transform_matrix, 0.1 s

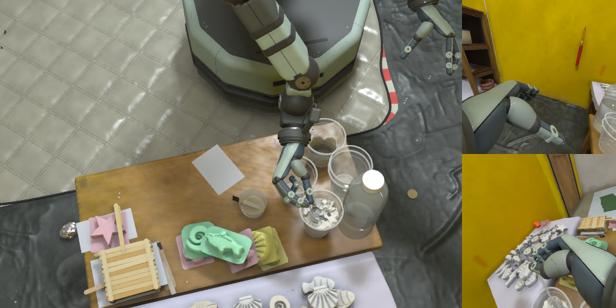R 709 -118 490, 90 36 -26, 34 -93 -13, 0, tips 12 34 104, 19 44 105, 4 43 105, -9 36 47. L 474 201 518, 64 -46 -62, -64 -76 -10, 81, tips 13 10 103, 18 -89 104, 3 -89 105, -11 -90 102. Camera 1129 -319 1617, -44 6 -90, 21 98 -3
right matrix: 0.288 0.341 0.895 0.709 -0.030 -0.931 0.364 -0.118 0.957 -0.132 -0.258 0.490; gripper: 0.000; thumb: 0.012 0.034 0.104; index: 0.019 0.044 0.105; middle: 0.004 0.043 0.105; ring: -0.009 0.036 0.047
left matrix: 0.428 -0.640 0.638 0.474 -0.459 -0.762 -0.456 0.201 0.778 -0.098 -0.620 0.518; gripper: 0.081; thumb: 0.013 0.010 0.103; index: 0.018 -0.089 0.104; middle: 0.003 -0.089 0.105; ring: -0.011 -0.090 0.102

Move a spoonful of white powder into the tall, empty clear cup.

right matrix: 0.308 0.363 0.879 0.711 -0.078 -0.912 0.403 -0.122 0.948 -0.193 -0.253 0.466; thumb: 0.013 0.047 0.099; index: 0.018 0.038 0.102; middle: 0.004 0.036 0.101
left matrix: 0.428 -0.640 0.639 0.474 -0.460 -0.762 -0.455 0.202 0.778 -0.099 -0.620 0.518
